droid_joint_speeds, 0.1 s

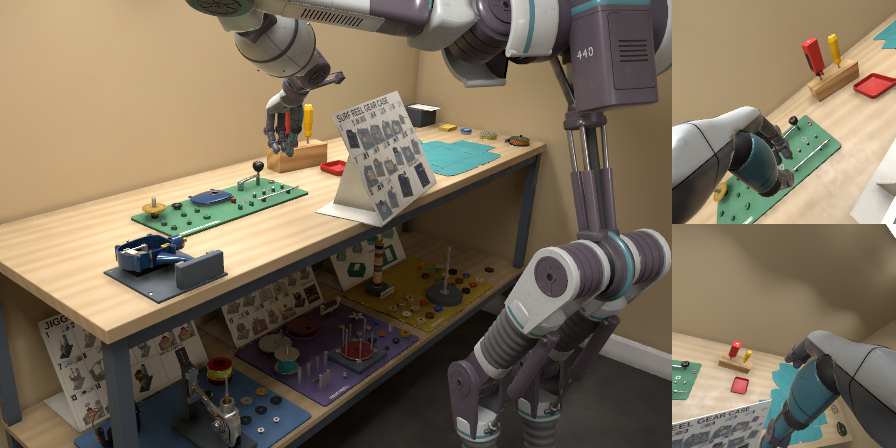R joints 119 21 -62 112 70 -114 81, 597 68 567, 0 0 -100, 100 0 0, 119, tips 21 -14 152, 30 130 154, 6 130 155. L joints -13 103 9 133 40 -55 85, 545 408 167, 0 0 -100, -97 -25 0, 17, tips 22 -39 153, 33 -77 154, 9 -77 155. Torso joints 500. Base. Camera -923 989 584, 83 -42 -37, -44 -90 3

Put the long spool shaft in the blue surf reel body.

[0.02, 0.01, 0.02, 0.01, 0.01, -0.01, 0.00, 0.00, 0.000, 0.000, 0.000, 0.000, 0.000, 0.000, 0.000, 0.000, 0.000, -0.32, 0.31, 0.12, -0.07, -0.19, 0.08, 0.51, 0.85, 0.000, 0.000, 0.000, 0.000, 0.000, 0.000, 0.000, 0.000, 0.000, -0.007, 0.000, 0.000, 0.00]
